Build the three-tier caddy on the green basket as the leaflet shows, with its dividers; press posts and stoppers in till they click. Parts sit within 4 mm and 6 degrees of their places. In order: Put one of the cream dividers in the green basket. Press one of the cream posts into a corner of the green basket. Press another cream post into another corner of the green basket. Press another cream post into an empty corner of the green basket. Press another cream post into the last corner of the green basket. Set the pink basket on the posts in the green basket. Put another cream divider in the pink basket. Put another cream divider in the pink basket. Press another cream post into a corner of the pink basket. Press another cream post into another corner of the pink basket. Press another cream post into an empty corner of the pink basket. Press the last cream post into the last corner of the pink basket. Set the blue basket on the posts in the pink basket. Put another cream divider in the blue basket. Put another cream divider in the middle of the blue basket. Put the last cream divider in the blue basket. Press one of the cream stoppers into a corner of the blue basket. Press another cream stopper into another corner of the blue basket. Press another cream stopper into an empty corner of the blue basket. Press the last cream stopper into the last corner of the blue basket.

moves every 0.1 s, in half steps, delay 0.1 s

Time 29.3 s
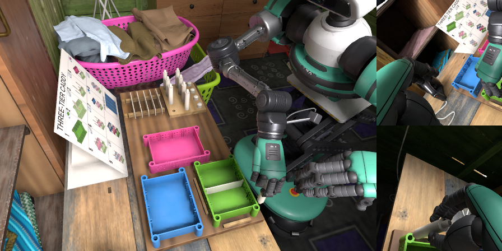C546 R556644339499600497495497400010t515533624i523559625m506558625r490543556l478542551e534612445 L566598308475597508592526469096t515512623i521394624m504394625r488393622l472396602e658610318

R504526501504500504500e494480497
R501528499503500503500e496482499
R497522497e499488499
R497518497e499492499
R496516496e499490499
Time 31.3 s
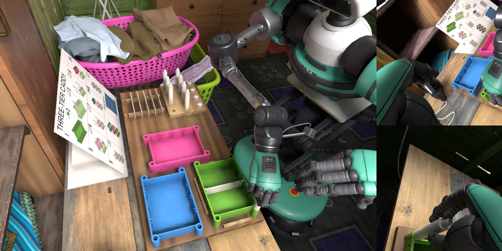C546 R555655338497600497494497400009t515533624i525558625m506557624r490543556l478542550e534609444 L566597308475597508592526469096t515512623i521394624m504394625r488393622l472396602e658610318

Ri496485494 L499502496
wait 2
R499522501t503524491i496489496m499490496
R500514503t501508498i499496499m500496499
R499508501t500499500i501500500m500501500
R499502501503500500500t500499500i501501500
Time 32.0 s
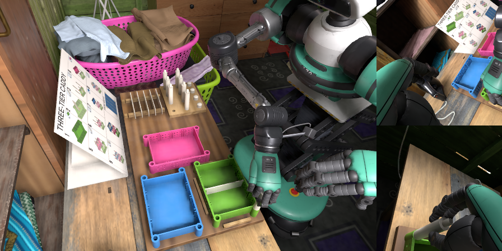C546 R555655338498600498494498400010t514533623i525559625m506558624r490543556l478542550e533609444 L566598308475597508592526469096t515512623i521394624m504394625r488393622l472396602e658611318

R500498500t500499500i500502500m500502500
R501494501t501499500i500502500m500503500
R501492501t501495500i500507500m500507500r500499501l500499501e497484500
R500486500t501493500i499507500m500508501r500500503l501497503e496474499
R500470500t500496500r500499505l500499504e494464497
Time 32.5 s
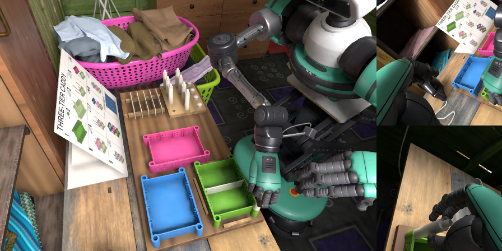C546 R555654338497600499494499400020t515528624i526564625m506564624r490543556l478541551e533606444 L566598308475597508592526469096t515512623i521394624m504394625r488393622l472396602e658610318

R501454501i499503500r500497505l501498504e493464499
R500434503i499501500r500498505l501499505e494470500
R495424509r500500503e493476504
R481432534t500500501r500501503l500501503
R466448564r500500502l500500502
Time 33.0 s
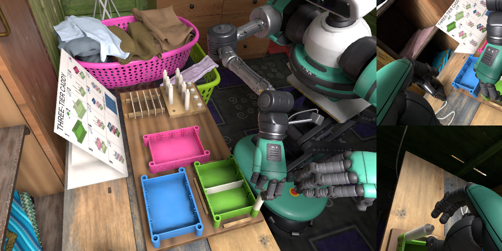C546 R555639339497600499494499400027t515526624i524568625m506568625r490541564l479539558e530599446 L566598308475597508592526469096t515512623i521394624m504394625r488393622l472396602e658611318

R451466586
R445478597r500499501
R442488600e464502601
R444494601e472500604
R444496601503500497500e479504605
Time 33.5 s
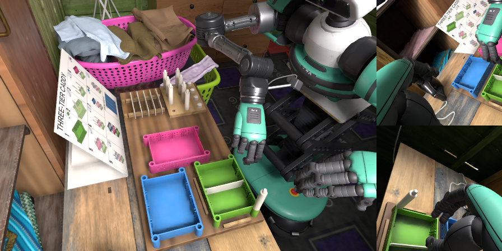C546 R542632362497600498494498400027t515526625i524568625m506568625r490540566l479539559e520598470 L566598308475597508592526469096t515512623i521394624m504394625r488393622l472396602e658610318

R443500603e486508606
R441502602e495508606
R444502601e503504606
R444504601e512504606
R443506603e519502604
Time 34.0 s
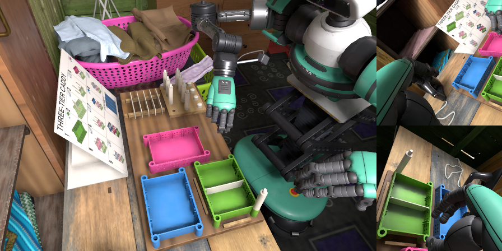C546 R527632388498600499494499400027t515526625i524568625m506568625r490540566l479539559e520600498 L566598308475597508592526469096t515512623i521394624m504394625r488393622l472396602e658611318

R443506603501500499500
R444508601
R444508601
R442508600501500499500
R442510600
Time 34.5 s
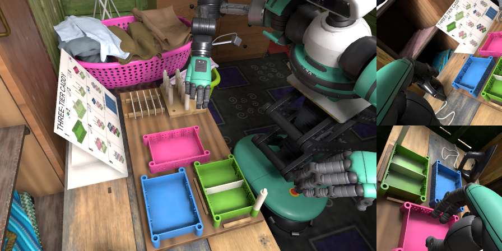C546 R514633412498600499494499400027t515526625i524568625m506568625r490540566l479539559e526600518 L566598308475597508592526469096t515512623i521394624m504394625r488393622l472396602e658611318

R442512600
R442514600501500499500
R445516600
R447520599
R448526594501500499500
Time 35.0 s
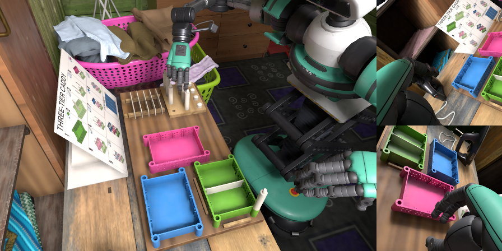C546 R500637438499600499494499400027t515526625i524568625m506568625r490540566l479539559e538598536 L566598308475597508592526469096t515512623i521394624m504394625r488393622l472396602e658611318

R453532583
R462538566
R477534541
R489526520
R497514506
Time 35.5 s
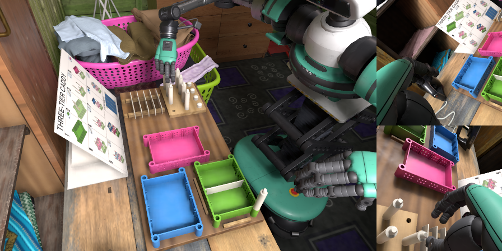C546 R489645457500600499494499400027t515526625i524568625m506568625r490540566l479539559e545597542 L566598308475597508592526469096t515512623i521394624m504394625r488393622l472396602e658611318

hold
hold
R500500500
R500502500
R501520501
R501540501501500499500
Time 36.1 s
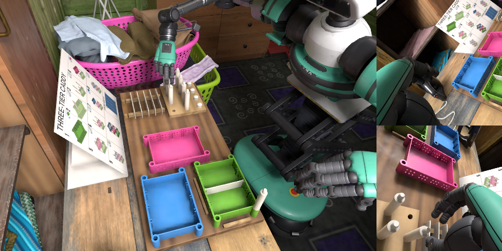C546 R489647458500600500494500400027t515526625i524568625m506568625r490540566l479539559e545597542 L566598308475597508592526469096t515512623i521394624m504394625r488393622l472396602e658610318

R500552500
R500552500e496502496
R500544500
R500530500
hold
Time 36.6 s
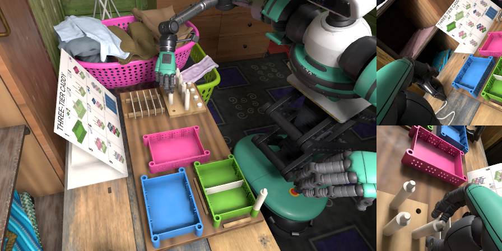C546 R489659458501600500494500400027t515526625i524568625m506568625r490540566l479539559e544599541 L566598308475597508592526469096t515512623i521394624m504394625r488393622l472396602e658610318

hold
R500500500
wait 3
Rt500506500i500495500m501495500
Ri500489500m501490500
Rt500506500
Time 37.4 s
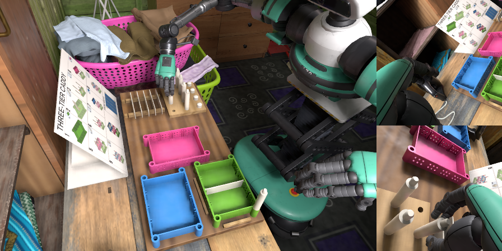C546 R489661458500600500494500400022t515528625i524566625m506565625r490540566l479539559e544599541 L566598308475597508592526469096t515512623i521394624m504394625r488393622l472396602e658610318

Rt500505500i500494500m500495500
Rt500504499m499499500
Rt501513496i499495498m499496498r500500498l500501498
Rt502521492i498490496m499492496r500500497l501500497
Rt503522491i497489495m500491495r500500497l501501497
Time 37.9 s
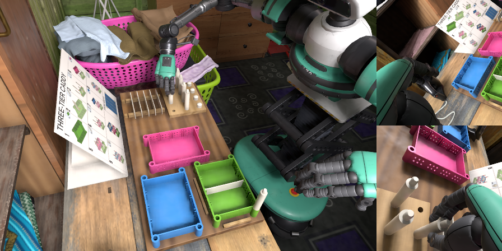C546 R489661458500600500494500400011t515533624i524560626m506559625r490540565l478539558e544599541 L566598308475597508592526469096t515512623i521394624m504394625r488393622l472396602e658610318

R500490500t503522492i497487495m500489495r500500497l501501497
R500476500i497486495r500500497
R504456496r500500497l500500498
R510436490t502515495i498490497m499493497r500500497l500500498
R522428471l500500498
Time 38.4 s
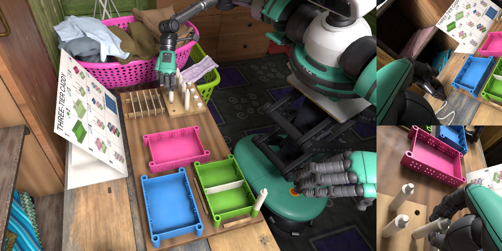C546 R490653457500600500494500400010t515534624i524559626m507558625r490540560l479540554e544598542 L566598308475597508592526469096t515512623i521394624m504394625r488393622l472396602e658610318

R541436445r500501497l500501498
R557450424
R562462413
R565470410499500501500r499501499l500501499
R568478410e464506462
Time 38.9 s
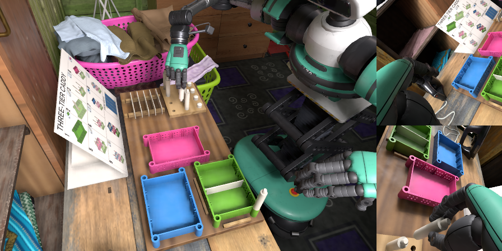C546 R501641440500600500494500400010t515534624i524560626m506558625r490541557l478541552e541598538 L566598308475597508592526469096t515512623i521394624m504394625r488393622l472396602e658610318

R568482410497500500500
R566484408i498489496r500502499
R568486407
R568488410499500501500
R568492410e459506422
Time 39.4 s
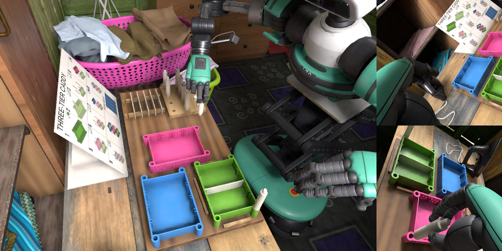C546 R520637414500600499494499400010t515534624i525559626m506558625r490543556l478542551e528601521 L566598308475597508592526469096t515512623i521394624m504394625r488393622l472396602e658611318

R568494410e463504414
R569500408497498500500t503516495i497489496e467506407
R569506408t503518493i497487495m500491496
R561518417t503521493i497486495
R550526431t503522492m500491496
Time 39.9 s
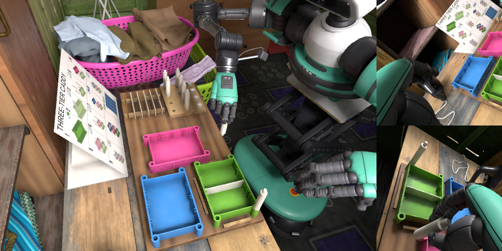C546 R537638390500600498495498400010t515533624i525559626m506558625r490543556l478542551e520603497 L566598308475597508592526469096t515512623i521394624m504394625r488393622l472396602e658611318

R534532453
R521530476
R508522491
R501510499499500501500
R499502501
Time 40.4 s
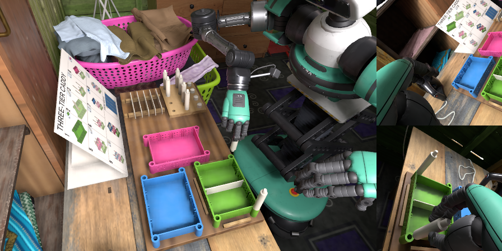C546 R542644384500600498495498400010t515534624i525559626m507558625r490543556l478542551e520607490 L566598308475597508592526469096t515512623i521394624m504394625r488393622l472396602e658611318

R499498501499500501500
hold
R501506501
R506518503499500499500
R506526503
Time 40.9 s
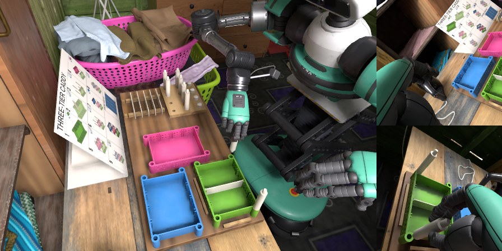C546 R543646384499600497495497400010t515534624i525559626m507558625r490543556l478542551e520608490 L566598308475597508592526469096t515512623i521394624m504394625r488393622l472396602e658611318

R500524500t504521492i496486494
R497520497
R496516496
R496516496
R499514499e500498500
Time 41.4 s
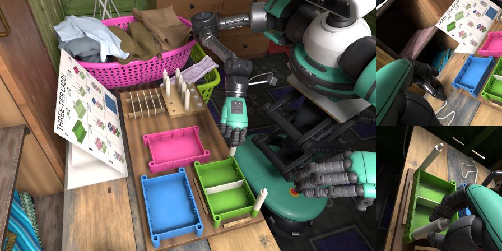C546 R542650383500600497495497400010t515533624i524559625m507558625r490543556l478542551e521610491 L566598308475597508592526469096t515512623i521394624m504394625r488393622l472396602e658611318

R501510501
R501502501
hold
hold
R500504500t504523491i497485494m499490495
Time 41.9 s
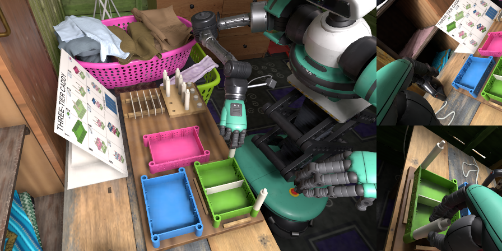C546 R542652383500600497495497400010t515533624i524559625m507558625r490543556l478542551e521610491 L566598308475597508592526469096t515512623i521394624m504394625r488393622l472396602e658611318

R500508500t504524491i497484494
R499514501m499489495
R499514501
R499516501
R500524500t504523492m499491496
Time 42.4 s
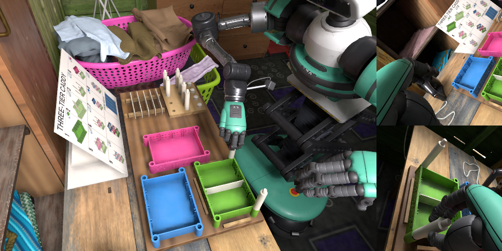C546 R542654383499600496495496400009t515534624i525558625m506557625r490543556l478542551e521611491 L566598308475597508592526469096t515512623i521394624m504394625r488393622l472396602e658610318

R499528501
R499530501t502522492i496489496
hold
hold
Rt503523491i498487495
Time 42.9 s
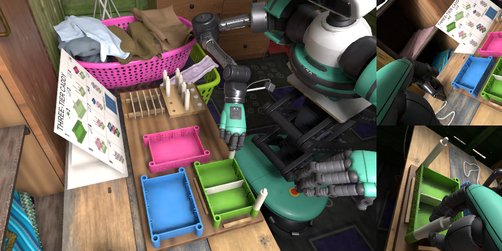C546 R542656383499600496495496400008t514534624i525559625m505555623r490543556l478542551e521612491 L566598308475597508592526469096t515512623i521394624m504394625r488393622l472396602e658611318

Rt504524491i498487495m500493497
R499522501
R499526501
R499528501t504525490i496487495m501492496
hold
Ri496486495
Rt504526489
Rt504527489i497485494m499491496
Rt503521492i498488496m499494497
R501518501t501507498i499496499m500498499
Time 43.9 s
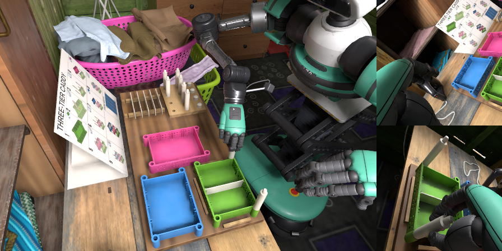C546 R542656383499600496495496400008t515534624i525560626m506555623r490543556l478542551e521612491 L566598308475597508592526469096t515512623i521394624m504394625r488393622l472396602e658611318

R500512500t500499500i499501500m501501500
R500504500t501498500i499501500m501502500
R501496501t501498500i499502500m501503501
R501490501t501498500i500502500m500503501
Rt500495500i500505499m500507501r500499501l500499501
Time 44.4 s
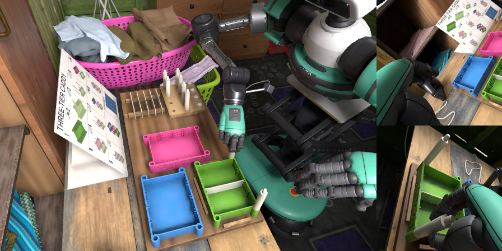C546 R542656383500600497495497400013t515531624i524563626m506557623r490543556l478542551e521612491 L566598308475597508592526469096t515512623i521394624m504394625r488393622l472396602e658611318

R500492500t500494500i500506499m500509501r500499502
R500488500m500508502r500498506l501498505
R500472500i499502500m500505501r500499504l501499504
R501454501t500499501m500503501r500499506l501498504
R500432500r500499505l500499504
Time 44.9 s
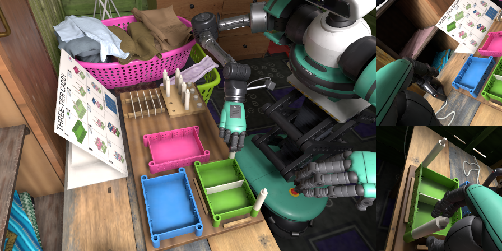C546 R542653383500600497495497400027t515526624i524569625m506567625r490541561l479540555e521611491 L566598308475597508592526469096t515512623i521394624m504394625r488393622l472396602e658610318

R497418503r500498503e491458495
R486422520r500500502
R474436542r500500501
R459458566
R446472582
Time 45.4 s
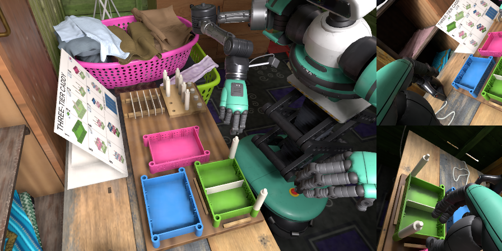C546 R539635387499600497495497400028t514525625i523569625m506568625r490540565l478539559e519603494 L566598308475597508592526469096t515512623i521394624m504394625r488393622l472396602e658611318

R441486590503502500500
R439494592
R439500592e537488591
R438502593501500499500l501500501e543486588
R438504593e545486580
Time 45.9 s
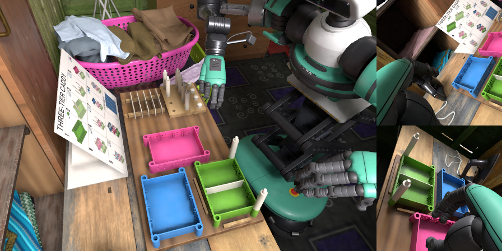C546 R525631410499600497494497400028t514525625i523569625m506568625r490540566l478539559e526600518 L566598308475597508592526469096t515512623i521394624m504394625r488393622l472396602e658611318

R439506592
R439506592
R439508592503500500500
R439510592
R441514590
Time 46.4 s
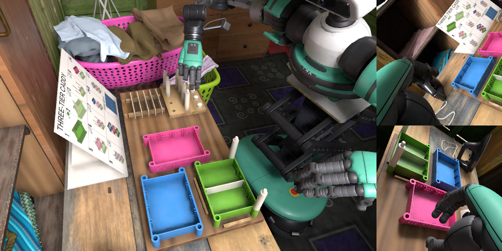C546 R507633436499600498494498400028t514525625i523569625m506568625r490540566l479539560e541596538 L566598308475597508592526469096t515512623i521394624m504394625r488393622l472396602e658611318

R441516590501500499500
R441518590
R439524589
R444530585503500500500
R453538572
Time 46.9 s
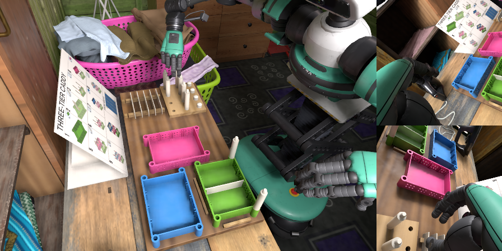C546 R492638460500600498494498400028t514525625i523569625m506568625r490540566l479539560e548594545 L566598308475597508592526469096t515512623i521394624m504394625r488393622l472396602e658611318

R464540554
R479536533
R492528514
R497514503
hold
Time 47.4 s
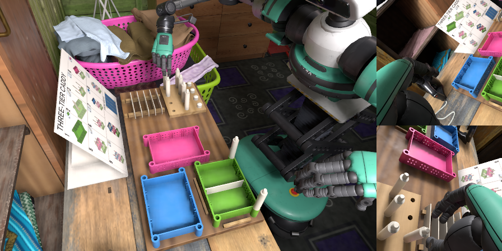C546 R486646470500600499494499400028t514525625i523569625m506568625r490540566l479539560e549595546 L566598308475597508592526469096t515512623i521394624m504394625r488393622l472396602e658611318

hold
hold
R501520501
R501540501
R501554501
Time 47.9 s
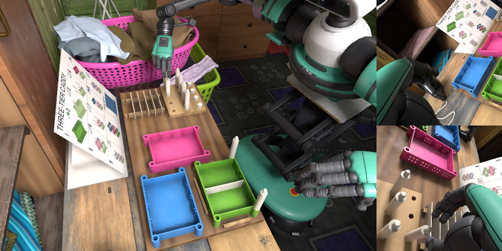C546 R486651470500600500494500400028t514525625i523569625m506568625r490540566l479539560e549595545 L566598308475597508592526469096t515512623i521394624m504394625r488393622l472396602e658611318

R500554500
R500544500
R501532499
hold
R500504500
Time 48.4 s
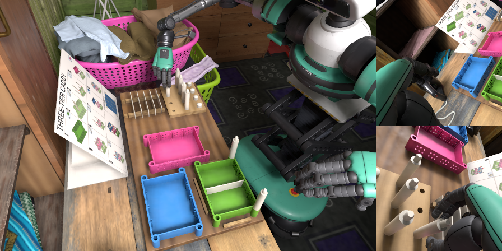C546 R486661470500600500494500400028t514525625i523569625m506568625r490540566l479539560e548597545 L566598308475597508592526469096t515512623i521394624m504394625r488393622l472396602e658611318

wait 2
Rt501504499i500498500m500497500
Rt501507499i500493500m500492500
Rt500506500i500489500m500490500
Ri500495500m500495500
Rt500503500i500495500m500496500
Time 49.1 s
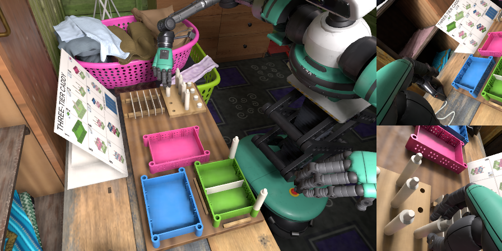C546 R486660470500600500494500400015t515530624i524561625m506560625r490540566l479539560e548597545 L566598308475597508592526469096t515512623i521394624m504394625r488393622l472396602e658611318

Rt501504498i500499499m500498499l500501499
Rt502513496i499495498m500494497r500500498l500501498
Rt502520492i498491496m499491495r500500497l501500497
R500498500t502520493i498490497r500500497l501500497
R500486500t502520493i498489496m499491496r500500497
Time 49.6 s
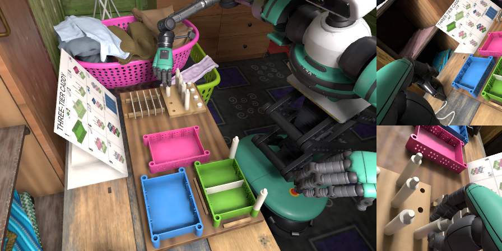C546 R486660470500600500494500400011t515533623i523560625m506558625r490540564l479539557e548597545 L566598308475597508592526469096t515512623i521394624m504394625r488393622l472396602e658611318

R501470499r500500497l500500498
R503450494m500491496r500500497l500500498
R505438483r500500497l500500498
R513440454
R524450423t501519493r500501497l500501498e473502479
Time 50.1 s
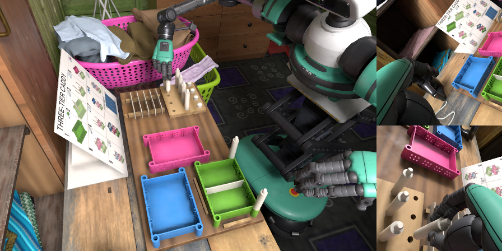C546 R486650467500600500493500400010t515534623i523560625m506558624r490540559l479539554e549596545 L566598308475597508592526469096t515512623i521394624m504394625r488393622l472396602e658611318

R529462406
R531468399t500512496i499492498m500495498l500501498
R533478396r499501499
R532480395l500501499
R532484395r500501499
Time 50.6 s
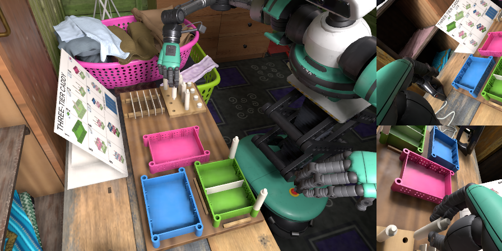C546 R494641442500600500494500400011t515533623i524560625m506558625r490541557l478541551e540598537 L566598308475597508592526469096t515512623i521394624m504394625r488393622l472396602e658611318

R532484395499498501500e452510437
R532486395e455506432
R532488395r499502499e458506426
R532488395t501515495i498491496m500493497e460506420
R532490395t502517494i498489496m500492496e463506417
